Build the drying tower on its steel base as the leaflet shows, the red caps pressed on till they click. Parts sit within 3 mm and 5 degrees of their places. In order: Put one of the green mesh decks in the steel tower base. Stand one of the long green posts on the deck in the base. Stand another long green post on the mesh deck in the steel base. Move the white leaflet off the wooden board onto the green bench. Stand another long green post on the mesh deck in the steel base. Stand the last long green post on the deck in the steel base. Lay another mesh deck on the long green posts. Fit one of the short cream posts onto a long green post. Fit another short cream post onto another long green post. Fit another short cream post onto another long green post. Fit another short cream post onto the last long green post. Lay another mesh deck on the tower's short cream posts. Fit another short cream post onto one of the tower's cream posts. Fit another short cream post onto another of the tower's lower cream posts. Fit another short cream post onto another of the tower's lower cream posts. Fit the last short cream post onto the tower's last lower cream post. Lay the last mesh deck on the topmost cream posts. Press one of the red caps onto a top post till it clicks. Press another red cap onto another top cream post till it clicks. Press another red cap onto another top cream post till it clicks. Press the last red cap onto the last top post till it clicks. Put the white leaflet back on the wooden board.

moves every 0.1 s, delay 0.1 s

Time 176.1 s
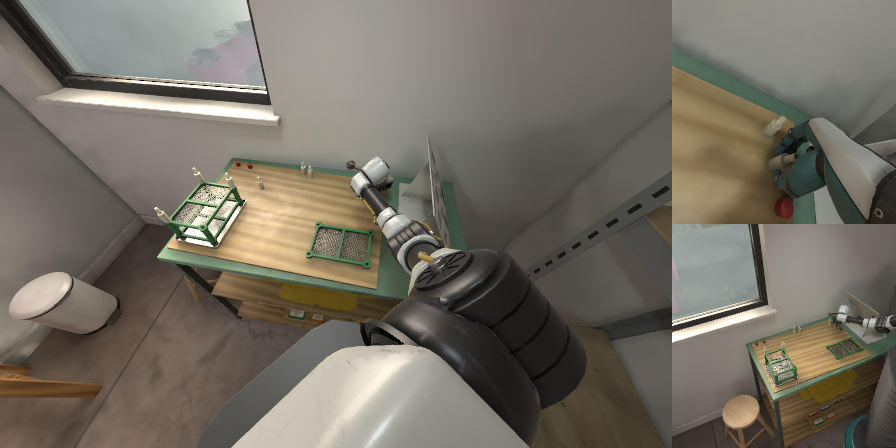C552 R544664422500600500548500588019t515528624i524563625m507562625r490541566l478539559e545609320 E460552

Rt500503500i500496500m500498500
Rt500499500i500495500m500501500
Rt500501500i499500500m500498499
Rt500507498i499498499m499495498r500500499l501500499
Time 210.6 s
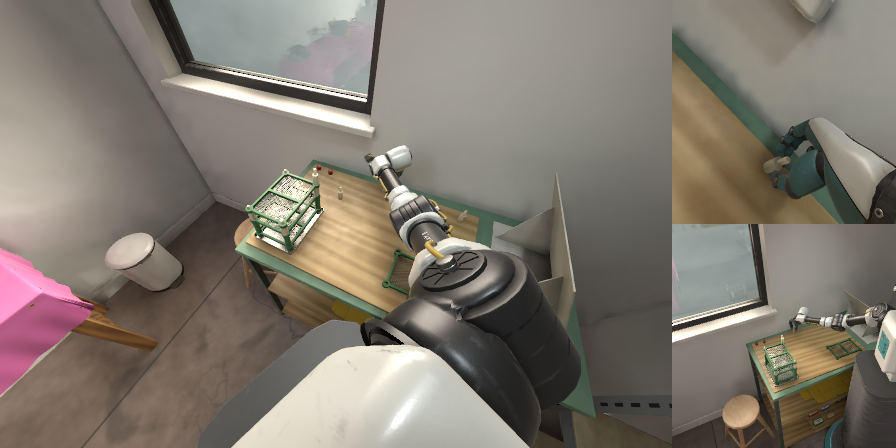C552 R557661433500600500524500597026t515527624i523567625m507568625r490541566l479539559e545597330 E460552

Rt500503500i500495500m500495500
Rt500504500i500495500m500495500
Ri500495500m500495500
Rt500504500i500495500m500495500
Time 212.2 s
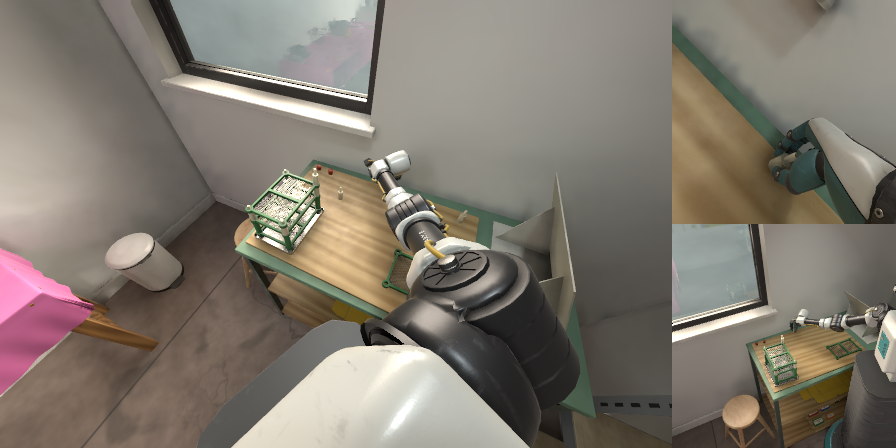C552 R556664433500600500524500597012t515533624i524559625m506560625r490540559l479539554e544597330 E460552

hold
R496489497r499501499l500501499
R491481497
R478475495500498500500
R465473493500497500500r500501499l500501499
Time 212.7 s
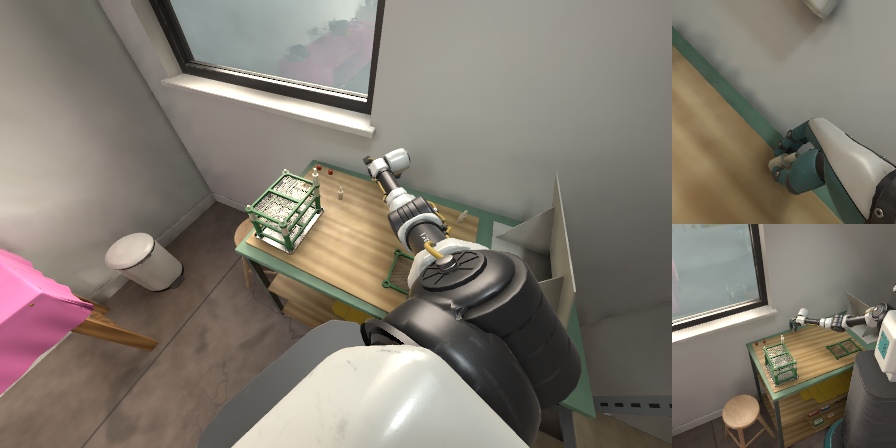C552 R555661433500600501524499597012t515533624i524559625m506560625r490542557l479541552e546599328 E460552

R454472492500496500500
R450471492500496500500
R449471491500496500500
R448472490500495501500
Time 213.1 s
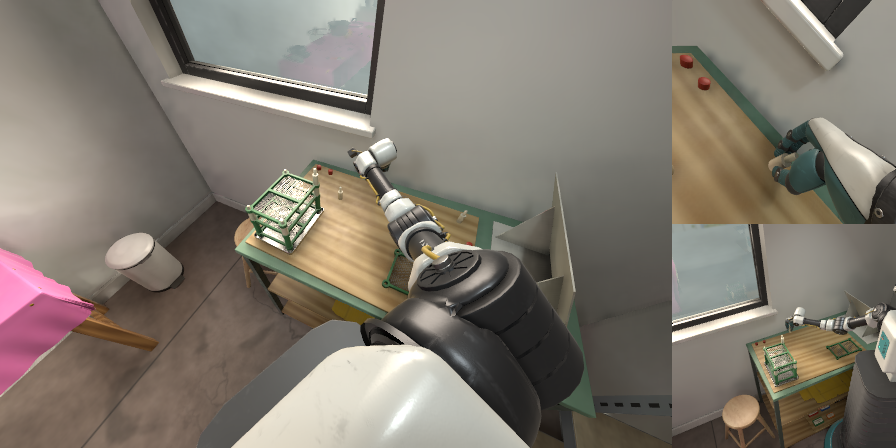C552 R539651431500600501519499598012t515533624i524559625m506560625r490543556l478541551e545603325 E460552

R447473489499495501500
R448474489499495500500
R447474488500496500500
R447476487500496500500
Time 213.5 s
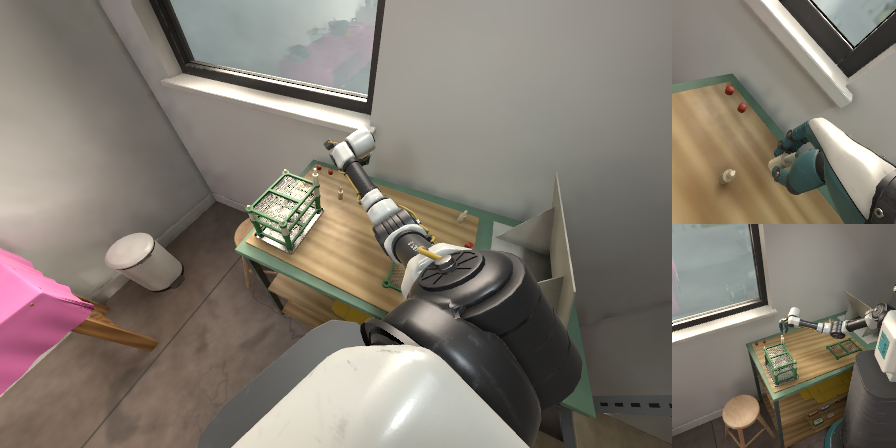C552 R518640427500600500513500599012t515533624i524559625m506560625r490543556l478541551e535605325 E460552

R447477487500496500500
R446477488500496500500
R447478488500496500500
R446478488500496500500
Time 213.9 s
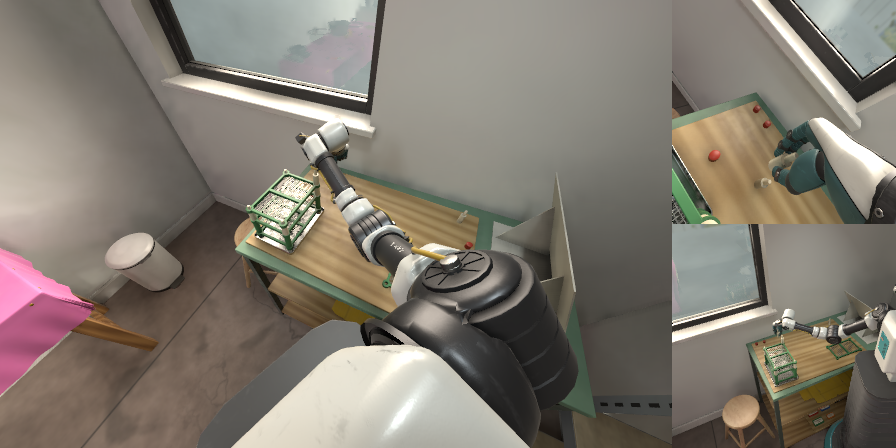C552 R496632423500600501508499600012t515533624i524559625m506560625r490543556l478541551e521604324 E460552

R446479488500496500500
R446480488500497500500
R446481488500496500500
R449483488500496500500
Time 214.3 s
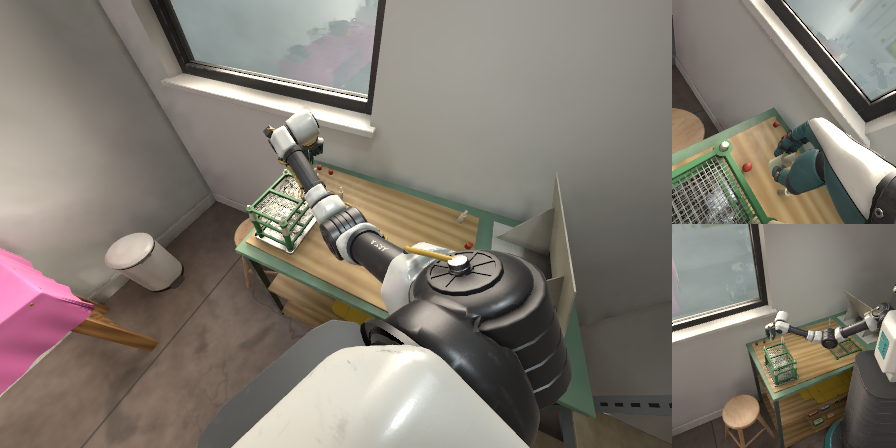C552 R475624419500600500503500600012t515533624i524559625m506560625r490543556l478541551e505600323 E460552

R459488490
R471494493
R485497496500499501500
hold
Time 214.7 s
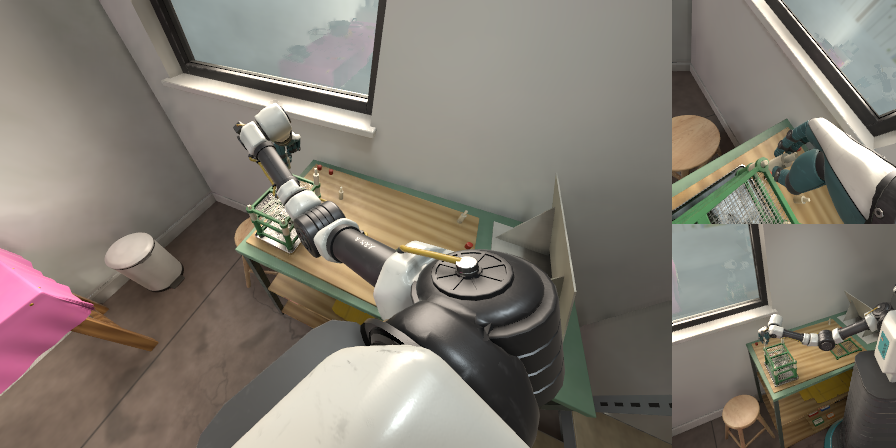C552 R458619415500600500499500600012t515533624i524559625m506560625r490543556l478541551e493594322 E460552

hold
hold
hold
R499498498
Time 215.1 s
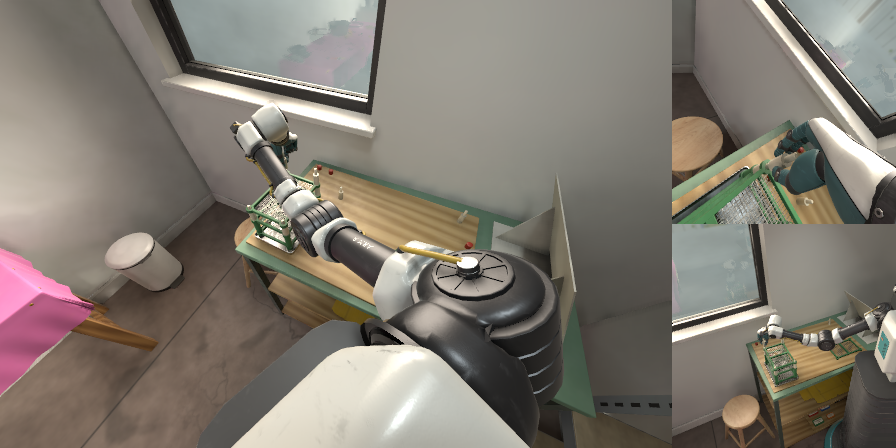C552 R456619415499600500498500600012t515533624i524559625m506560625r490543556l478541551e492593322 E460552

hold
R499499499
hold
hold
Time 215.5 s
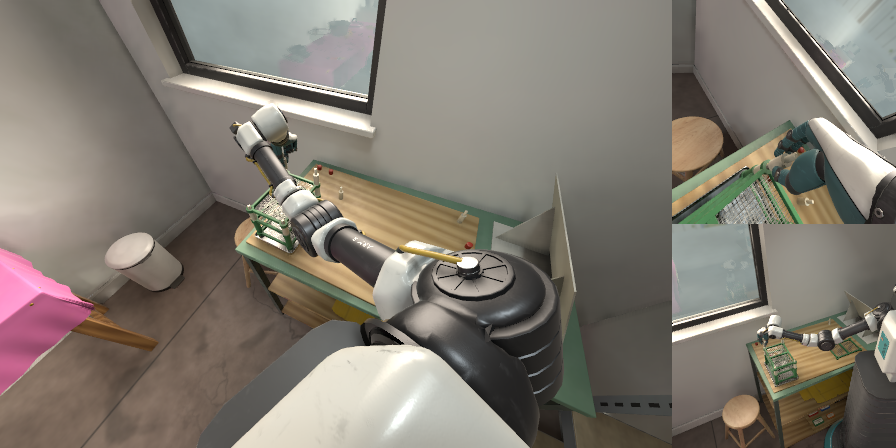C552 R456620415499600500498500600012t515533624i524559625m506560625r490543556l478541551e492593322 E460552

hold
R500499499501500499500
R501501500502500499500
R501503500502500500500
R501504499
R501504499501500500500
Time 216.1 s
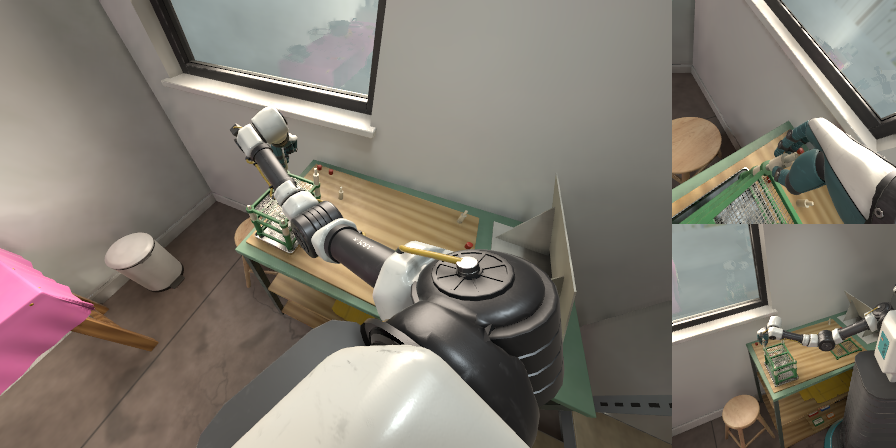C552 R456621416500600502498498600012t515533624i524559625m506560625r490543556l478541551e493594321 E460552

R500504499
R500504498
R500504498
R500504498
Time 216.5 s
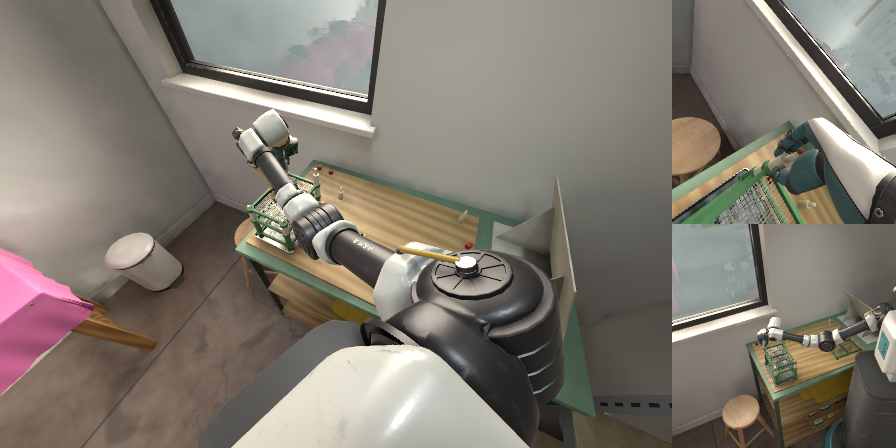C552 R457623416500600503498497600012t515533624i524559625m506560625r490543556l478541551e493595321 E460552

R500503499
R500503498
hold
R500501498
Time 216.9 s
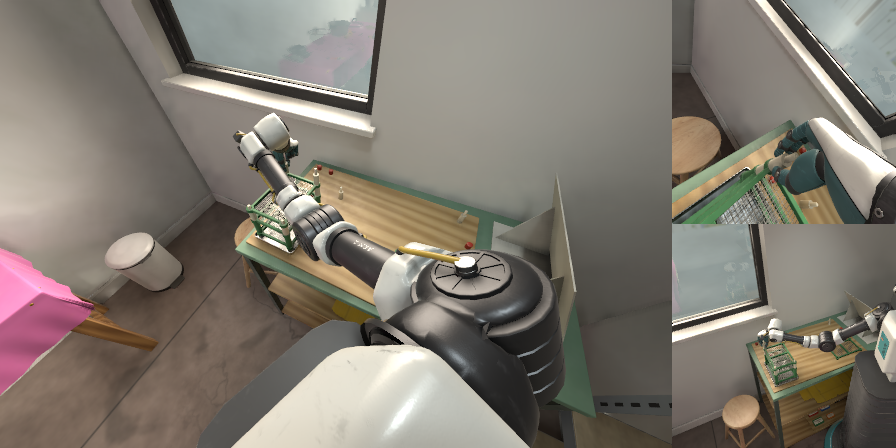C552 R457625416500600503498497600012t515533624i524559625m506560625r490543556l478541551e493595320 E460552

hold
hold
R500499499t501510497i499494498m500495498
R500498499t500502500i500499500m500499500
Rt500498500i500502500m500502500
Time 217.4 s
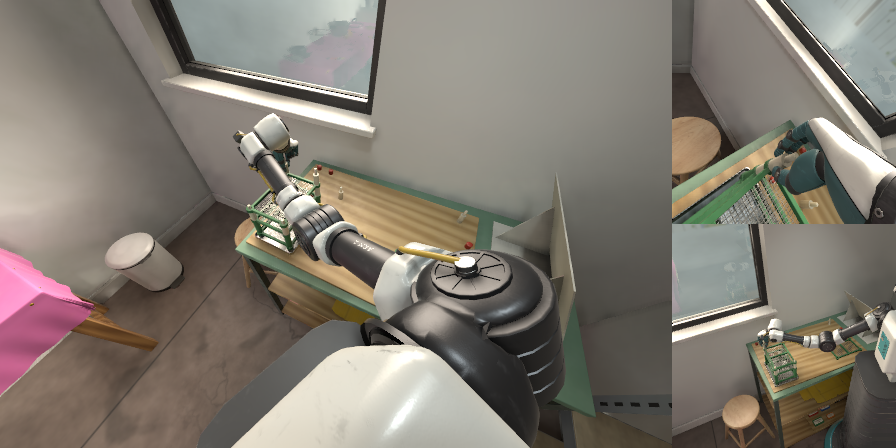C552 R456625416500600503498497600012t515532624i524559625m507560625r490543556l478541551e493595321 E460552

R500496498t500499500i500501500m500501500
R501488498t500498500i500503500m500503500
R504478499500499500500t500496500i500506500m500505500
R515473501500495500500t500491500i500511500m500510500r500498503l501498503
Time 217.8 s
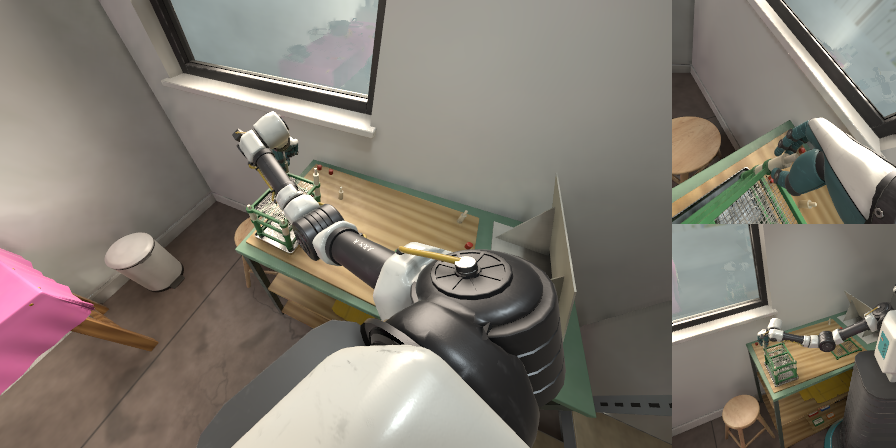C552 R457623416500600502498498600017t515530624i525561625m507562625r490543556l478541551e493595320 E460552

R528476503500490500500t500494500i499509500r500498506l500498505
R541489505500487500500m500505500r500499505l500499504
R548502507499485500500r500500503l500500502
R548516505499486500500r500500502l500500502
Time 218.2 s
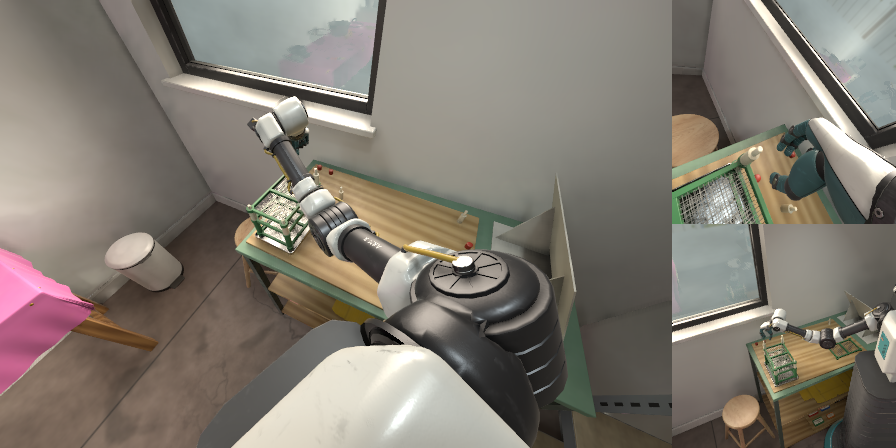C552 R469616418500600503484497599033t515523624i524571625m507571625r490541561l478540555e501597324 E460552

R545523504499487500500r500500502
R541530502499488500500r500500502
R539532501500488500500r500500502l501500502
R538535500500489500500r500500502
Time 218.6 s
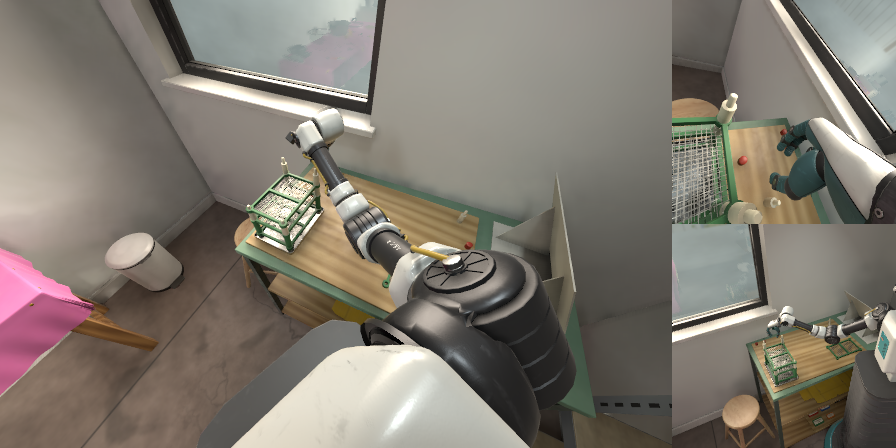C552 R487627420500600501466499594033t515523624i524571625m507571625r490541563l478540557e520603325 E460552

R538535500500490500500r500500502
R537535500500491500500l500500501
R534534500500491500500
R525529500500493500500
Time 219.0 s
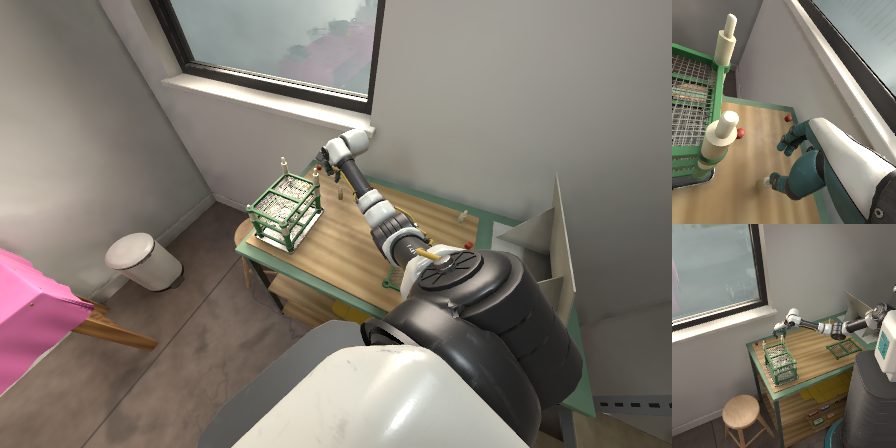C552 R502642420500600501453499588033t515523624i524571625m507571625r490541565l479539559e536606324 E460552

R515521500500496500500
R506511499
R502503498
hold
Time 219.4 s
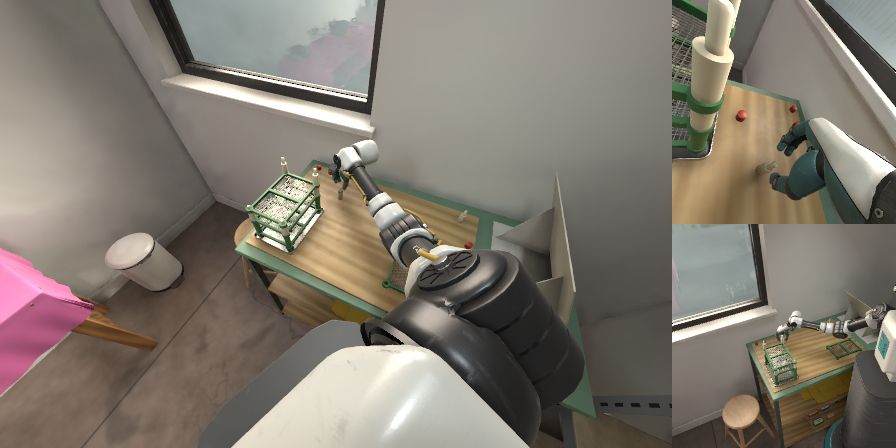C552 R507650421500600500448500586033t515523624i524571625m507571625r490541566l478539559e541606323 E460552

hold
hold
hold
R500510499
R500523499i500499500m500499500
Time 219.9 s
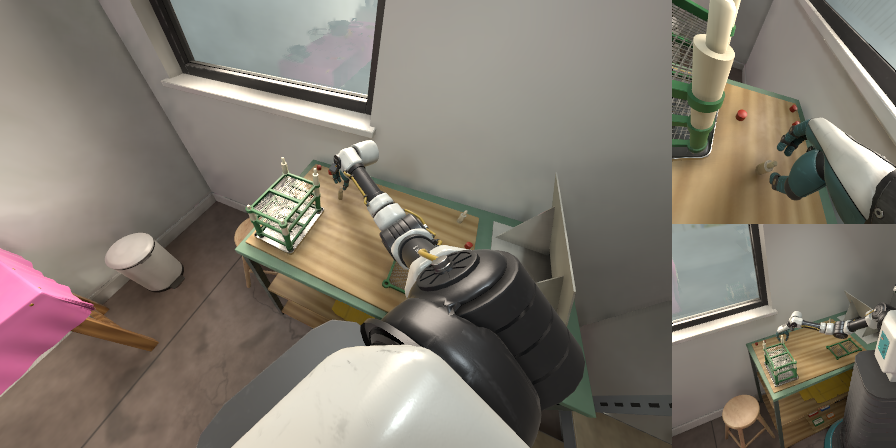C552 R507650421500600501449499586033t515523624i524571625m507571625r490541566l478539559e541606323 E460552

R499530498499500500500t500505499i500497499m500497499
R499527498t500505500i500495500m500495500
R499518499m500495500
R500509499t500503500i500497500m500496500
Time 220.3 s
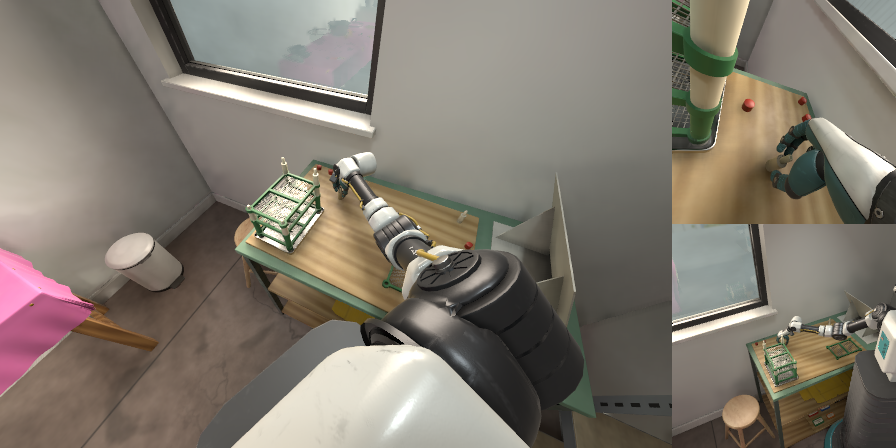C552 R507662420500600499449501586026t515527624i524568625m507567625r490541566l478539559e538607322 E460552

Rt500504500i500495500m500495500
Ri500495500m500495500
R500498498t500503500m500495500
Rt500503500i500495500m500495500
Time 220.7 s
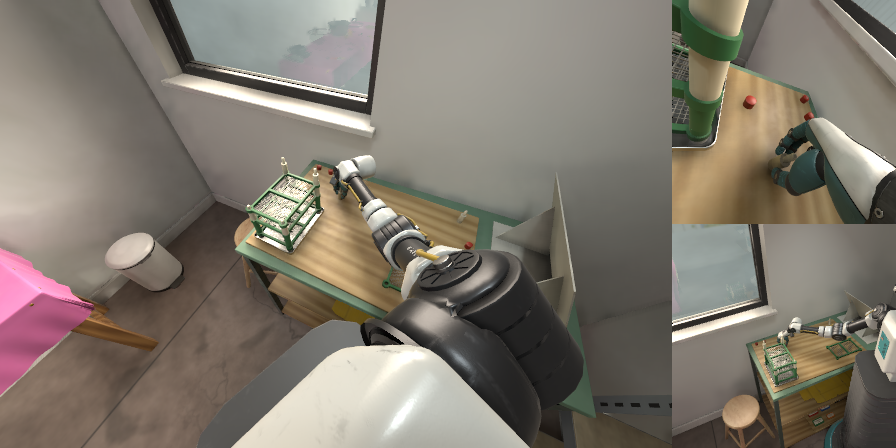C552 R507664421500600500449500586017t515530624i524562625m507562625r490541566l478539559e537607323 E460552

Rt500499500i500495500m500499500
Rt499500500i500499500m500499500
Rt500507498i499498499m499497498
Rt501514496i499497498m499494497r500500497l501500497
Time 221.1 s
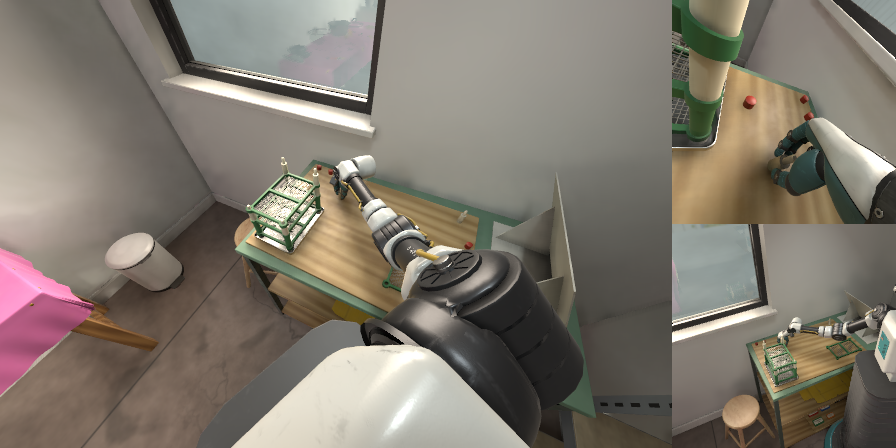C552 R507664421500600500449500586016t515529625i524560626m507560626r490541566l478539559e537607323 E460552

Ri499495498
Ri499494498m500494498r500500497
Rr500500497l501500498
Rl500500498
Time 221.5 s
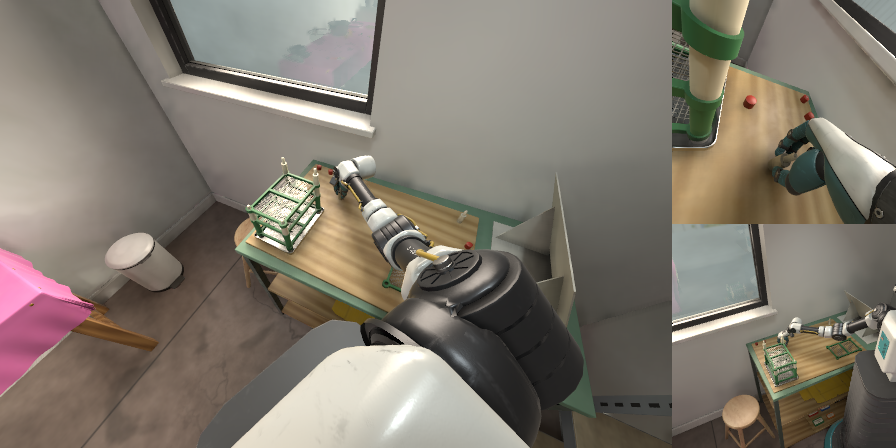C552 R507664421500600499449500586013t515532624i523560625m506559625r490541562l479539556e537607323 E460552

R501497499t501512497r500500497l500500498
Rm500494497r500500497l500500498
Ri499493498l500501498
Rt501513496m500493497r500501497l500501498
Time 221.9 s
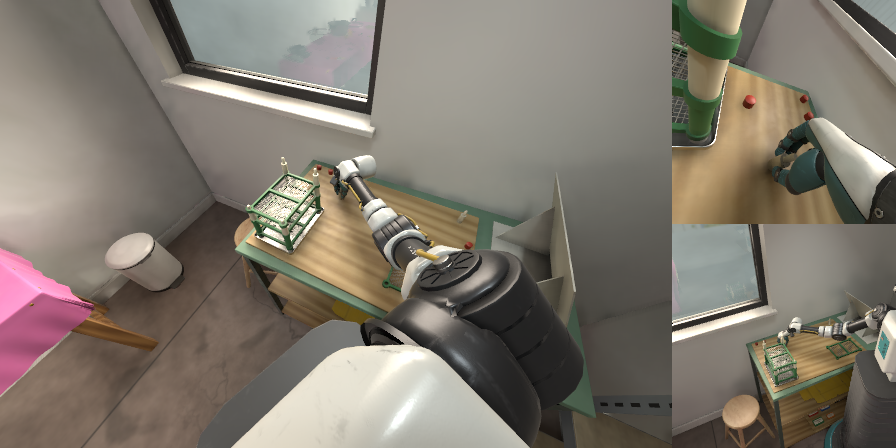C552 R508664421500600500449500586012t516532624i523560625m506559625r490540559l479540554e537607323 E460552

hold
R498493498500499500500t500514496l500501499
R497484496500498500500r499501499l500501499
R491477492500495500500t501514495
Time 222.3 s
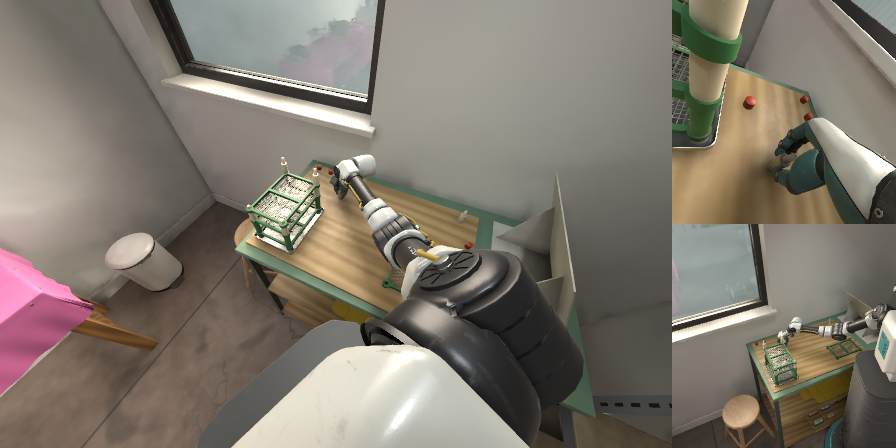C552 R507663421500600499448500585012t516532624i524560625m506559625r490541557l478541552e537607323 E460552

R481476485499492501500t501515495i499492497r499501499
R476480482498490501500m499492497r500501499
R477486482498492501500
R484491488499495500500t501515495i498492497
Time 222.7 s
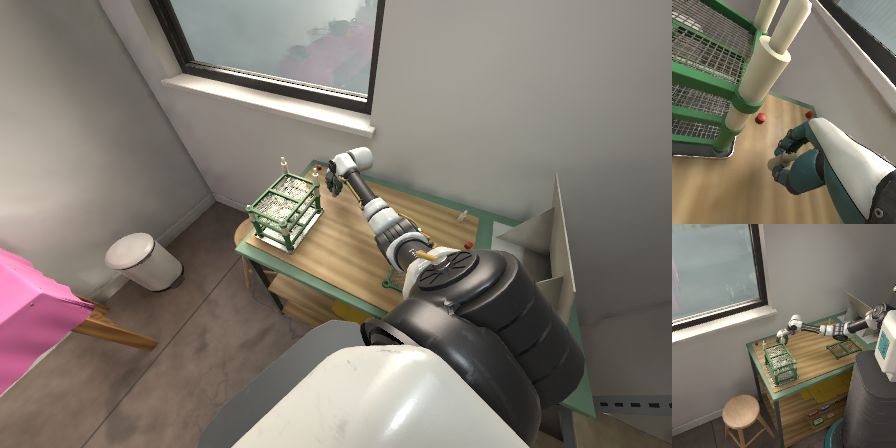C552 R500655416499600498439501579012t516533624i524560625m506559625r490542556l478541551e539608321 E460552

R492495493
hold
hold
hold
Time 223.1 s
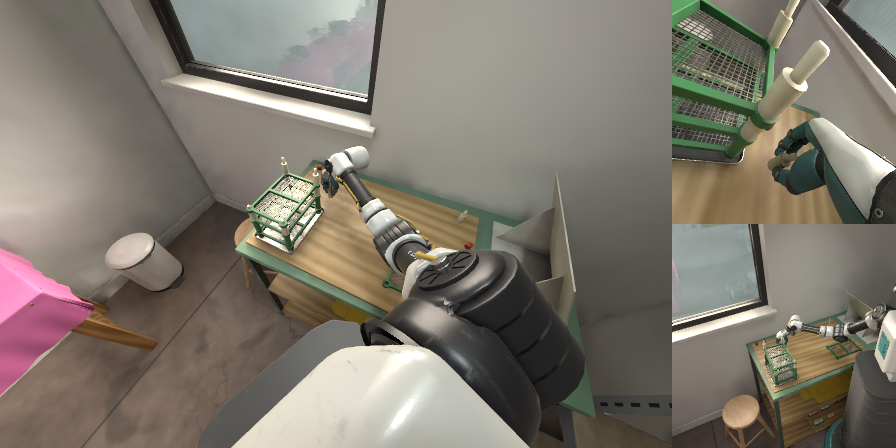C552 R497654413500600497437502577011t516533624i524560625m506558625r490543556l478541551e538609321 E460552

R500497499
R499492499e500493501
R499483499e500485501
R500475499e500477501
R500473498e501475501
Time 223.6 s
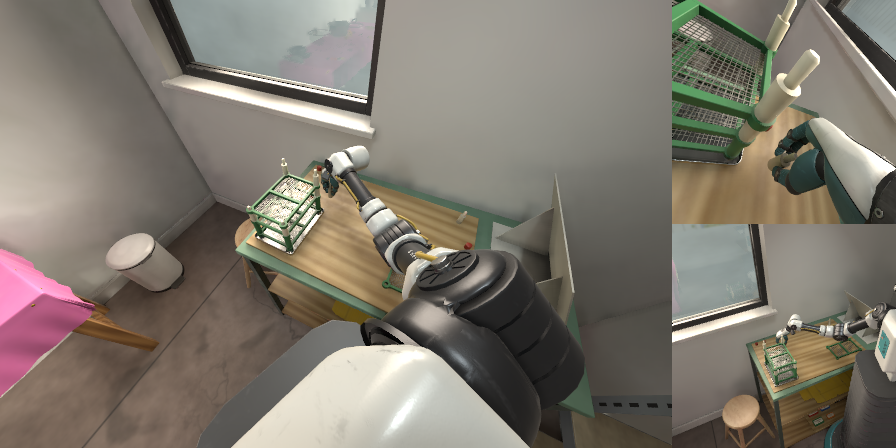C552 R497653414499600497437502577011t516533624i524560625m506558625r490543556l478541551e538609321 E460552

R500476498e500476500
R500482498e499478500
R500490498e499486500
hold
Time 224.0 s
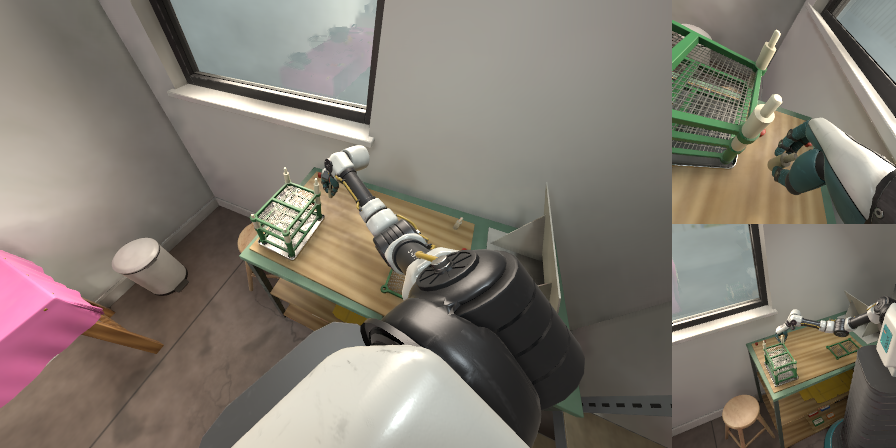C551 R496652414499600497437502577011t516533624i524560625m506558625r490543556l478541551e537609322 E460552

hold
hold
hold
R500497499
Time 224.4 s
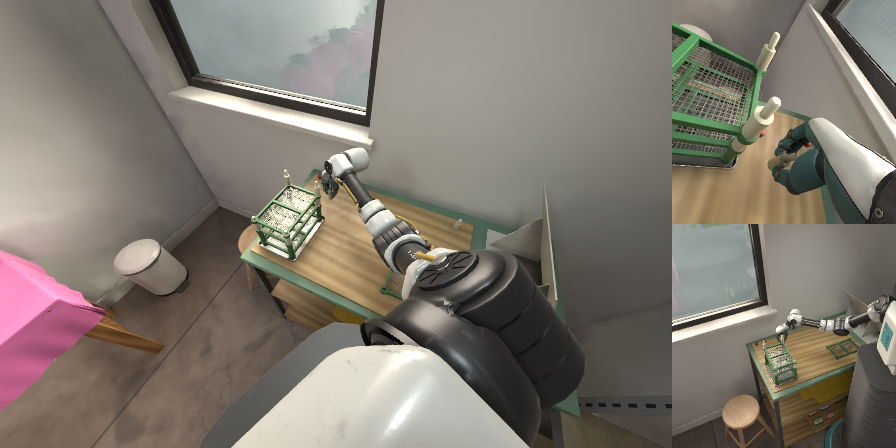C551 R496654414499600497437502577011t516533624i524560625m506558625r490543556l478541551e537609321 E460552

R497493500
R490483503500498500500
R480471504501496500500
R470463505501494500500
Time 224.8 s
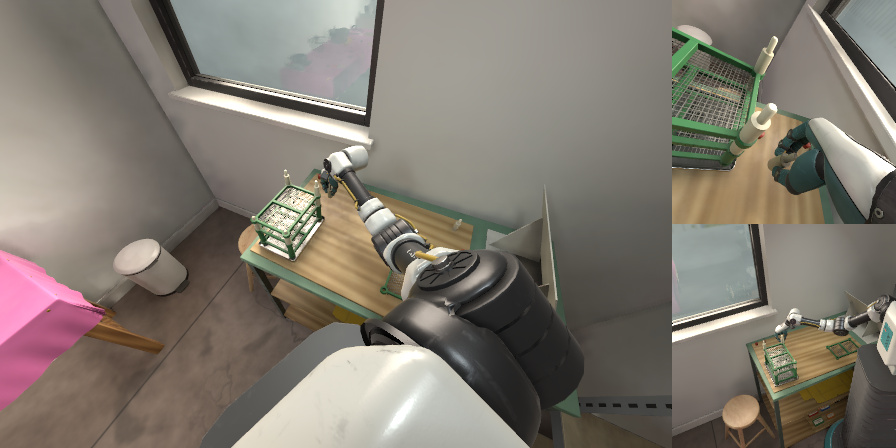C551 R495651415499600497436502577011t516533624i524560625m506558625r490543556l478541551e535608322 E460552

R462459501501493500500
R458458495500492500500
R457462485500492500500t500515495i498491497
R457468476501493500500
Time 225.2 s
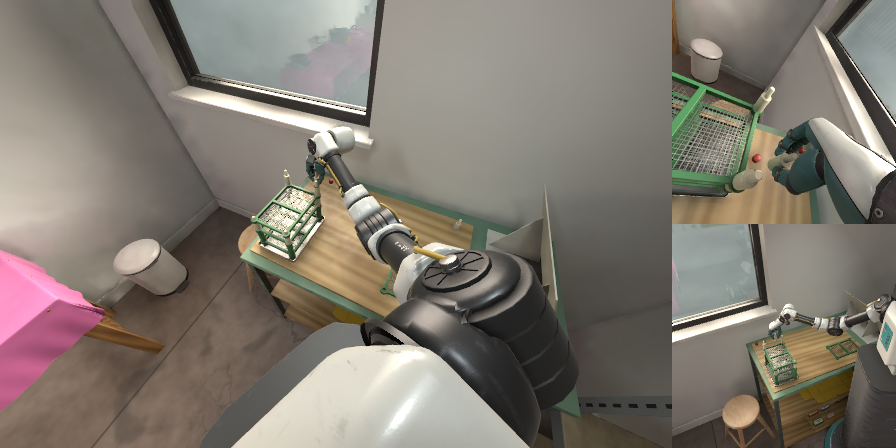C551 R481637416499600498429501571011t516533624i524560625m506558625r490543556l478541551e525603326 E460552

R459477468501493500500
R459483462500493500500
R460490458500493500500
R460495456500494500500
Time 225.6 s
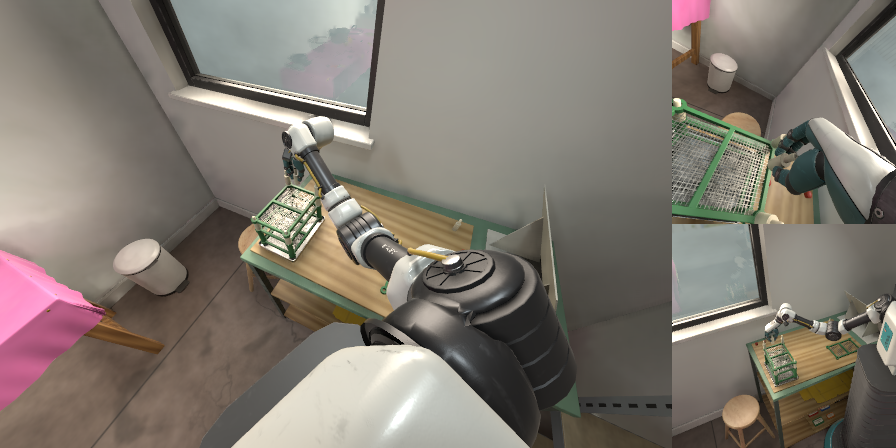C551 R464627405500600499423500563011t515533624i523560625m506558625r490543556l478541551e514605323 E460552

R460499456500494500500
R461501457500494500500
R461504457500493500500
R462506458500493500500
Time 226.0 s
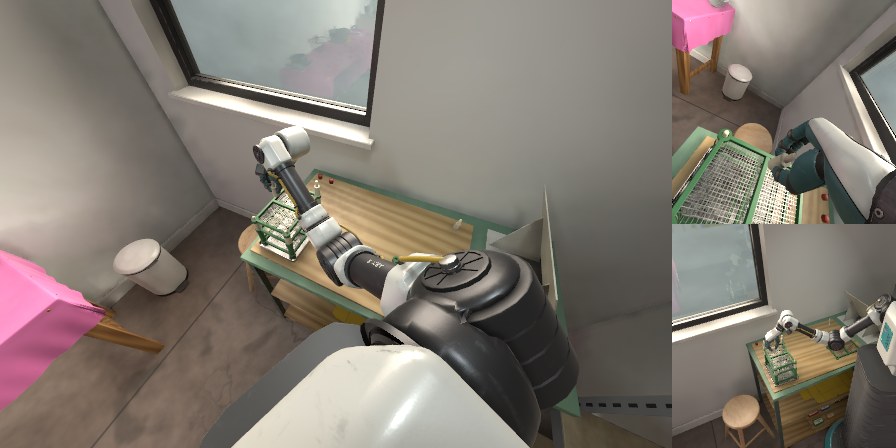C551 R448627388500600500417500556011t515533624i523560625m506558625r490543556l478541551e503610312 E460552

R465508463500494500500
R474510472500496500500
R483508482500497500500
R493504492
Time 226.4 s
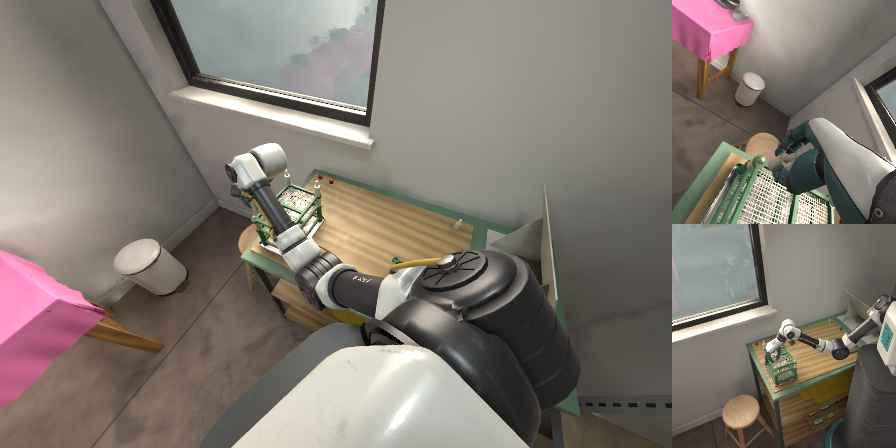C551 R435630374500600500413500550011t515533624i523560625m506558625r490543556l478541551e493613301 E460552

R498500497
hold
hold
R499498498501500500500
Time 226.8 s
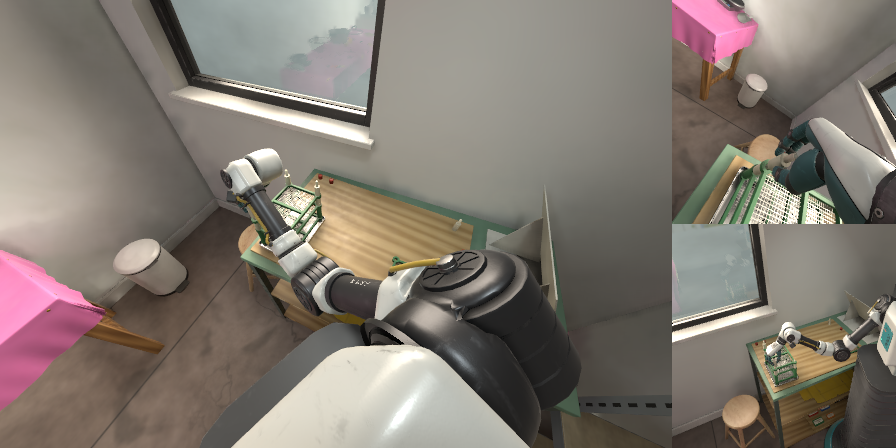C551 R433632372500600500412500548011t515533624i523560625m506558625r490543556l478541551e492613299 E460552

R499500499
R499503499501500500500
R500504500
R500504499
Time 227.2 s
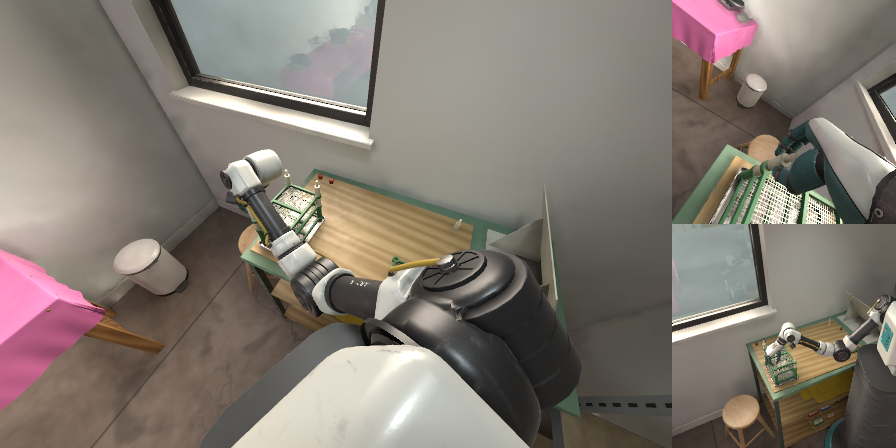C551 R433633372500600501412499548011t515533624i523560625m506558625r490543556l478541551e492613299 E460552

R500504499
R500504498
R500503498
R500503499
